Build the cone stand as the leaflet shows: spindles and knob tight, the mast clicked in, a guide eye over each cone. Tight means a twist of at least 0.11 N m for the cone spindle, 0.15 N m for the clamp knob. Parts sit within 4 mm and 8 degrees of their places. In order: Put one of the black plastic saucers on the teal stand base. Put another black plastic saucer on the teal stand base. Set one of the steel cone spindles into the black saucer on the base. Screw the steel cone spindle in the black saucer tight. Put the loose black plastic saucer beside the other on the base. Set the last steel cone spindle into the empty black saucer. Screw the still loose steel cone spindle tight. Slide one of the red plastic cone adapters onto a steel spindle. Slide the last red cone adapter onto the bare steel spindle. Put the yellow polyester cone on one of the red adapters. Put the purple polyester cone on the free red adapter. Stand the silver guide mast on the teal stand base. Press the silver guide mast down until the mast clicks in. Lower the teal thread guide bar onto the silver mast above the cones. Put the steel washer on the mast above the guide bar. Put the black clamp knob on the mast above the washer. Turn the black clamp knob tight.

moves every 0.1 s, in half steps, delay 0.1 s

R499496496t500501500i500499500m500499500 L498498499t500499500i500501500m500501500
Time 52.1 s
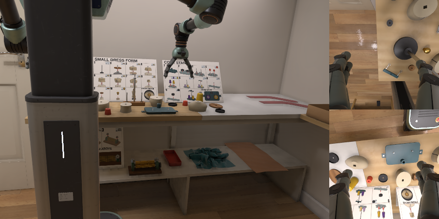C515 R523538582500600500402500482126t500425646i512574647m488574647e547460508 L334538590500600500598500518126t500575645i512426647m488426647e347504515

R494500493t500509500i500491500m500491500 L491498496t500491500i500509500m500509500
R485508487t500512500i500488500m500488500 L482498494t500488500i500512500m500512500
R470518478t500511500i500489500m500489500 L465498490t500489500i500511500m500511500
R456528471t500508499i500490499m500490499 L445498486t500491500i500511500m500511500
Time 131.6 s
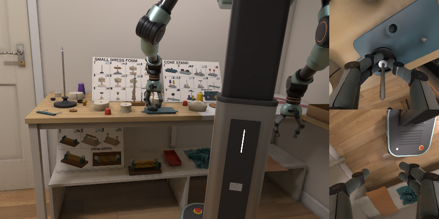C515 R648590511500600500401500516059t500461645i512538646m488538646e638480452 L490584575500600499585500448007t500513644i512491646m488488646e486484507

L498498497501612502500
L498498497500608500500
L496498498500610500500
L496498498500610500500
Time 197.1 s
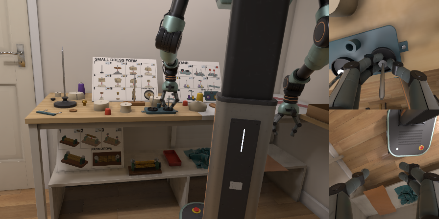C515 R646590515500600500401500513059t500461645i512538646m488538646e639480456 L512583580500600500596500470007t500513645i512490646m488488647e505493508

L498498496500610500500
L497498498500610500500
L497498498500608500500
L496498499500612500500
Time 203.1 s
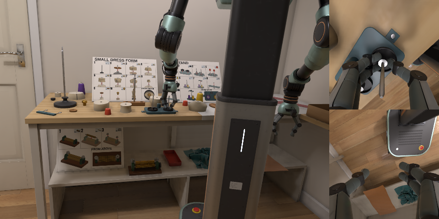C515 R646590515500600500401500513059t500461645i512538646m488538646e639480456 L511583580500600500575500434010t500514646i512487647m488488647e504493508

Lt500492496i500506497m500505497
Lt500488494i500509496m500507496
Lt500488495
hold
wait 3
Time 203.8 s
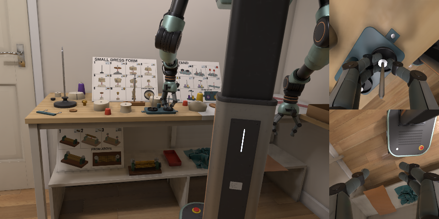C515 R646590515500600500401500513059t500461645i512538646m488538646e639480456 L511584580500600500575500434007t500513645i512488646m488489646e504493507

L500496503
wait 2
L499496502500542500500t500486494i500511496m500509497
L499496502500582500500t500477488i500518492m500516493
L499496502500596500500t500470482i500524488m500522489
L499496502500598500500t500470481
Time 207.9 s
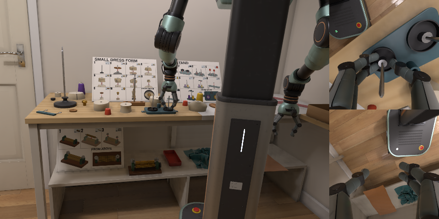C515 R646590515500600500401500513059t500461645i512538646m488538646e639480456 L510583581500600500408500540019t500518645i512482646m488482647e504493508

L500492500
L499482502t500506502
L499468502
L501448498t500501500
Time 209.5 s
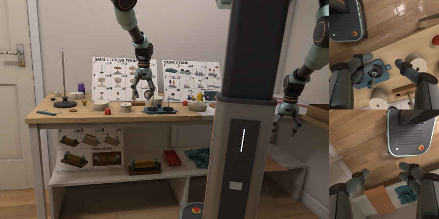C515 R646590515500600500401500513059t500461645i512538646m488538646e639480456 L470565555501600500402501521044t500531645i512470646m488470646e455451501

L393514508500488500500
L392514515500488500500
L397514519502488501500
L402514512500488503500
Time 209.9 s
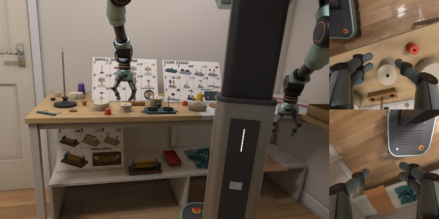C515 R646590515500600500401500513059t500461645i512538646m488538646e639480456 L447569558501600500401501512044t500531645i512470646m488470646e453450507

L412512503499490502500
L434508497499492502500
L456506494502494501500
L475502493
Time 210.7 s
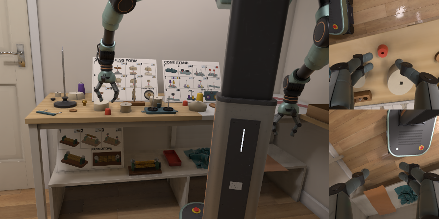C515 R646590515500600500401500513059t500461645i512538646m488538646e639480456 L430572557501600500400501505044t500531645i512470646m488470646e456455510

L503506500
L504514498
L505524496
L506534495500500503500
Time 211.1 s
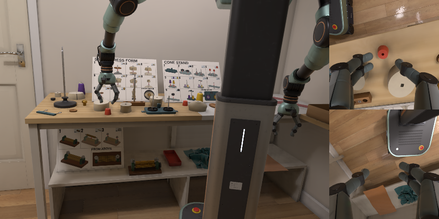C515 R646590515500600500401500513059t500461645i512538646m488538646e639480456 L430575557501600500400501505044t500531645i512470646m488470646e458459510

L505540496
L503538500
L502532501
L503524500
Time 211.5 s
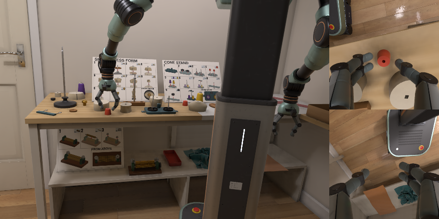C515 R646590515500600500401500513059t500461645i512538646m488538646e639480456 L431583557500600500400500505044t500531645i512470646m488470646e464468513

L503514500
L503506500
hold
hold
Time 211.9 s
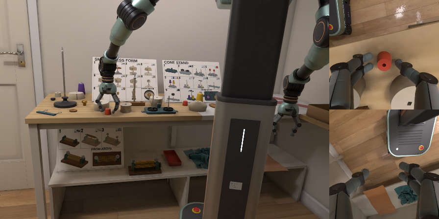C515 R646590515500600500401500513059t500461645i512538646m488538646e639480456 L431586557500600500400500505044t500531645i512470646m488470646e466470514

hold
L500498500t500495500i500505500m500505500
hold
Lt500495500
Lt500495500i500505500m500505500
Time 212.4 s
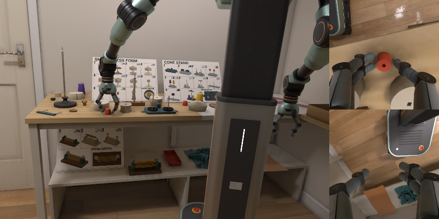C515 R646590515500600500401500513059t500461645i512538646m488538646e639480456 L431586557499600500400499505035t500526645i512474646m488475646e466470514

Lt500495500i500504500m500504500
Lt500495500i500504500m500504500
Lt500495500i500504500m500504500
Lt500495500i500504500m500504500
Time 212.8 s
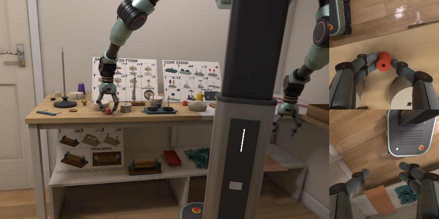C515 R646590515500600500401500513059t500461645i512538646m488538646e639480456 L431586557499600500400499505025t500521645i512479646m488479646e466470514

Lt500495500i500504500m500504500
Lt500499500i500501500m500501500
Lt500495498i500503499m500503499
Lt500491496i500506498m500506498
Lt500489495i500508497m500508497
Lt500490496m500508497
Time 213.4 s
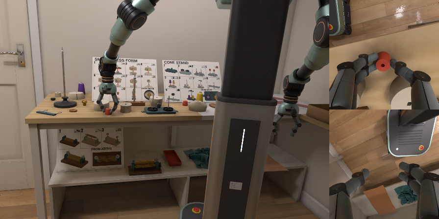C515 R646590515500600500401500513059t500461645i512538646m488538646e639480456 L431586557499600500400499505021t500518645i512480646m488480647e466470514

Lt500490496i500509497m500509497
Lt500490497
hold
Li500508498
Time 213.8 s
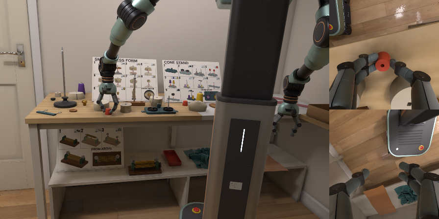C515 R646590515500600500401500513059t500461645i512538646m488538646e639480456 L431586557499600500400499505021t500518645i512481646m488481646e466470514

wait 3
L503498500
hold
L503498500
hold
hold
L503496500
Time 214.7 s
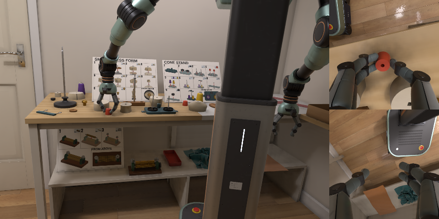C515 R646590515500600500401500513059t500461645i512538646m488538646e639480456 L431586557499600500400499505021t500518645i512481646m488481646e466470514

L503494500
L501490498
L501486498
L502478501
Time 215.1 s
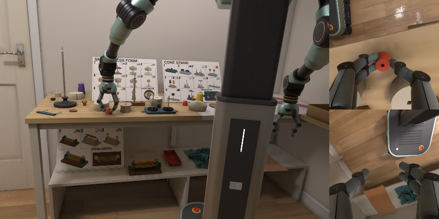C515 R646590515500600500401500513059t500461645i512538646m488538646e639480456 L431584556499600500400499505021t500518645i512481646m488481646e465469513

L502472501500502500500
L504462501500508500500
L510452503500514500500
L527444508500520500500
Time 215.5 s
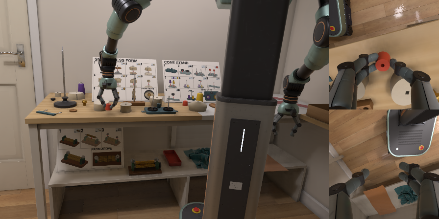C515 R646590515500600500401500513059t500461645i512538646m488538646e639480456 L432577557499600500401499510021t500518645i512481646m488481646e459460509

L546442513500526500500
L568450520500530500500
L586460529500532497500
L593468540498534499500
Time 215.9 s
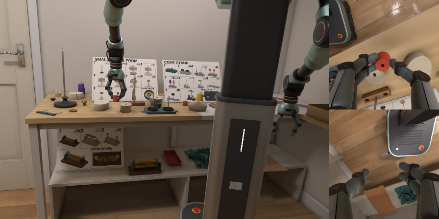C515 R646590515500600500401500513059t500461645i512538646m488538646e639480456 L445566561499600500405499532021t500518645i512481646m488481646e452448509

L590472547500534500500
L589474549500534500500
L592476544500534500500
L596478526500532500500
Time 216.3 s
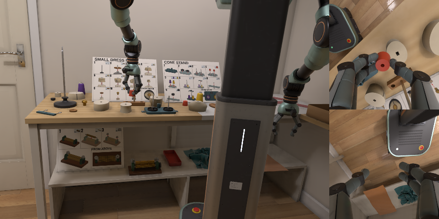C515 R646590515500600500401500513059t500461645i512538646m488538646e639480456 L465561571499600500416499555021t500518645i512481646m488481646e455454509

L600480515501532498500
L591486513501530498500
L576492516500524500500
L555496515500514500500
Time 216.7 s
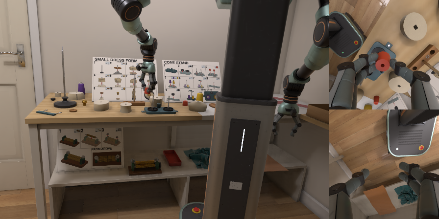C515 R646590515500600500401500513059t500461645i512538646m488538646e639480456 L484558574499600501430499572021t500518645i512481646m488481646e464466505

L536498513
L516500505
L506498502
hold
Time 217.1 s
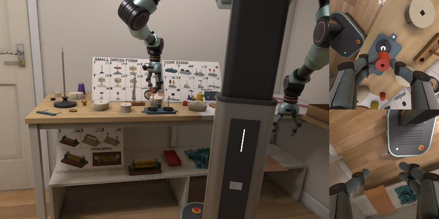C515 R646590515500600500401500513059t500461645i512538646m488538646e639480456 L489558576499600501432499573021t500518645i512481646m488481646e468471504

hold
hold
hold
L501500498
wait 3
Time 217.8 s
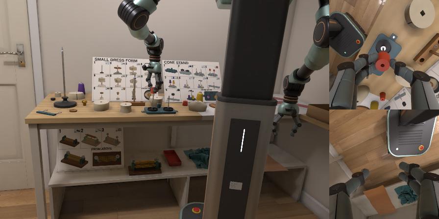C515 R646590515500600500401500513059t500461645i512538646m488538646e639480456 L489558576499600501432499573021t500518645i512481646m488481646e468471504

L500504500499502502500
L500508500
L500510500500500500500
L501512498
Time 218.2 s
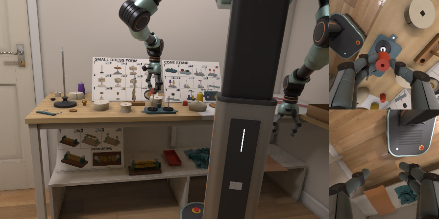C515 R646590515500600500401500513059t500461645i512538646m488538646e639480456 L488560576499600500433499574021t500518645i512481646m488481646e470472504

L501510498
L500506500
L502502501
L503502502
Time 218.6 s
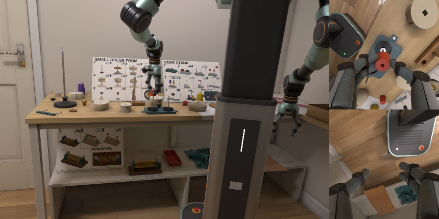C515 R646590515500600500401500513059t500461645i512538646m488538646e639480456 L488561576499600500432499574021t500518645i512481646m488481646e471473504

hold
L503502500
L503504500
L500504500
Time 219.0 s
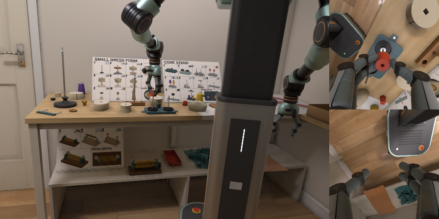C515 R646590515500600500401500513059t500461645i512538646m488538646e639480456 L489562576499600501433499574021t500518645i512481646m488481646e472474504

L500502500
hold
hold
hold
L501514498
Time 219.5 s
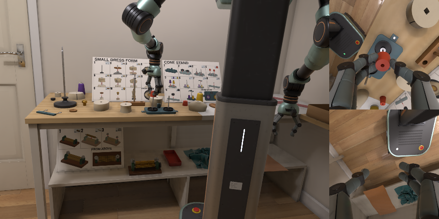C515 R646590515500600500401500513059t500461645i512538646m488538646e639480456 L489563576499600501433499574021t500518645i512481646m488481646e473475504

L501530498
L503538500
L502542501
L501546498
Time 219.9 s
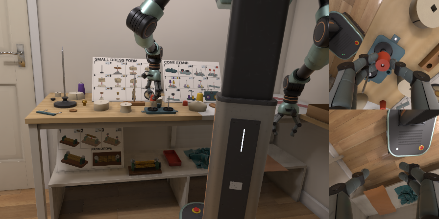C515 R646590515500600500401500513059t500461645i512538646m488538646e639480456 L489571576499600500432499574021t500518645i512481646m488481646e479480504

L500542500
L503530500
L502516501
L500506500
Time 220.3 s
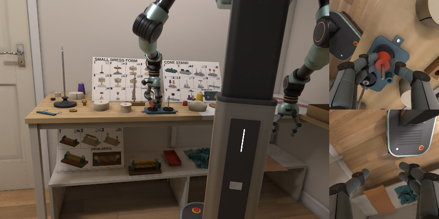C515 R646590515500600500401500513059t500461645i512538646m488538646e639480456 L489578576499600500433499574021t500518645i512481646m488481646e483483505

Li500509497m500508498
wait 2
Lt500495498i500504499m500504499
Lt500501500i500500501m500501500
Lt500502500i500498500m500499500
Lt500503500i500497500m500497500
Lt500503500i500496500m500496500
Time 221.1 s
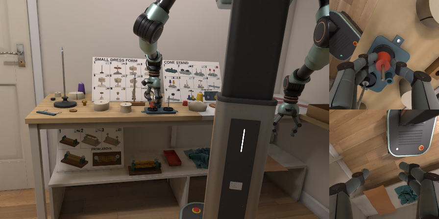C515 R646590515500600500401500513059t500461645i512538646m488538646e639480456 L489578576499600501433499574025t500521645i512479647m488479646e483483505

Lt500507500i500494500m500494500
Li500496500
Lt500504500m500498500
hold
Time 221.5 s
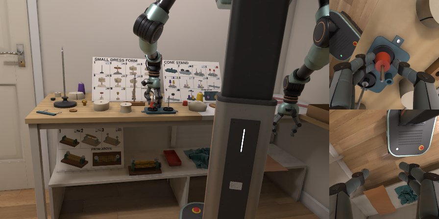C515 R646590515500600500401500513059t500461645i512538646m488538646e639480456 L489578576499600501433499574036t500527645i512474647m488474646e483483505

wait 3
L501494498
L501486498
L500474500
L502460501t500504500i500496500m500496500
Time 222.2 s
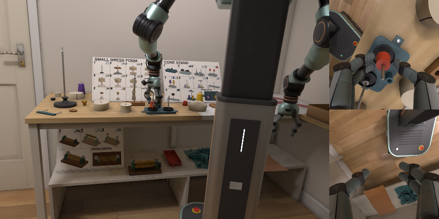C515 R646590515500600500401500513059t500461645i512538646m488538646e639480456 L489576576499600501433499574036t500527645i512474647m488474646e481482505

L502436501
L506420505
L532440530
L561472558
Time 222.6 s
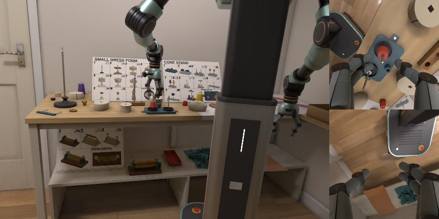C515 R646590515500600500401500513059t500461645i512538646m488538646e639480456 L490563577499600501433499574043t500531646i512470647m488470647e475477505

L578498576
L581512578
L581518575
L582520577
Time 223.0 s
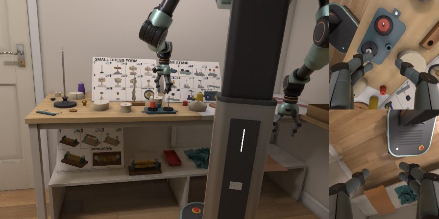C515 R646590515500600500401500513059t500461645i512538646m488538646e639480456 L506563593499600500432499574044t500531646i512470647m488470647e498492517

L579520574498500499500
L578520573
L579518574
L579518574
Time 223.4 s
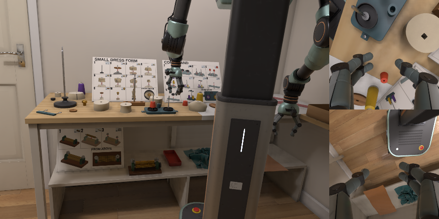C515 R646590515500600500401500513059t500461645i512538646m488538646e639480456 L524568609500600499432501574044t500531646i512470647m488470647e518495534

L569516564502502501500
L559514554
L540508536
L524504524
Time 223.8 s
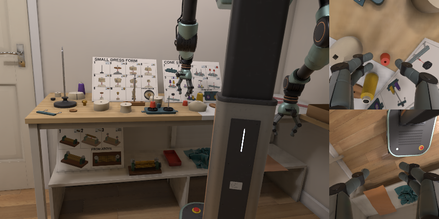C515 R647590515500600500401500513059t500461645i512538646m488538646e639480456 L538572623499600499433500574044t500531646i512470647m488470647e529492548

L511502511
hold
hold
hold
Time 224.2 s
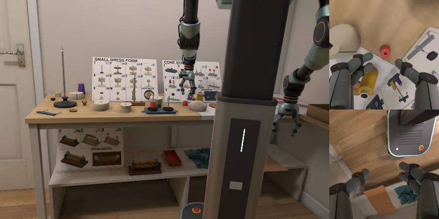C515 R646590515500600500401500513059t500461645i512538646m488538646e639480456 L540572625500600500433500574044t500531646i512470647m488470647e530491550

hold
hold
L497498498
hold
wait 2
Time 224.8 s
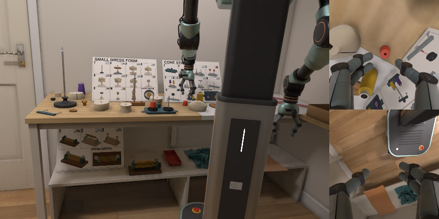C515 R646590515500600500401500513059t500461645i512538646m488538646e639480456 L540572625500600500433500574044t500531646i512470647m488470647e530491549

L498504499
L497512500
L496524502498498499500
L494534501
L496540499
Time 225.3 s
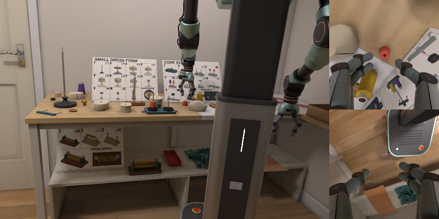C515 R646590515500600500401500513059t500461645i512538646m488538646e639480456 L539576625500600499433501574044t500531646i512470647m488470647e529490553

L500538497503500500500
L501530498
L501520498
L501512498
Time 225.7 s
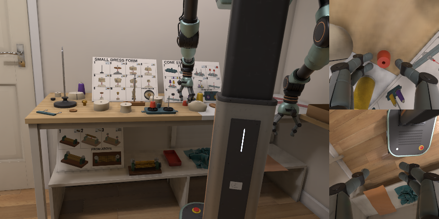C515 R646590515500600500401500513059t500461645i512538646m488538646e639480456 L539584625500600500432500574044t500531646i512470647m488470647e530488556

L501506498
L500502500
hold
hold
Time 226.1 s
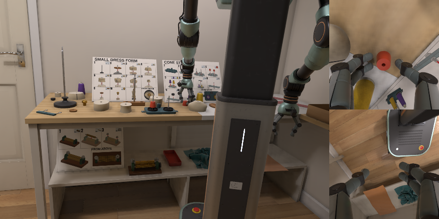C515 R646590515500600500401500513059t500461645i512538646m488538646e639480456 L539586625500600500432500574044t500531646i512470647m488470647e530488557

hold
Lt500495500i500505500m500505500
hold
Lt500495500i500505500m500505500
Lt500495500i500505500m500505500
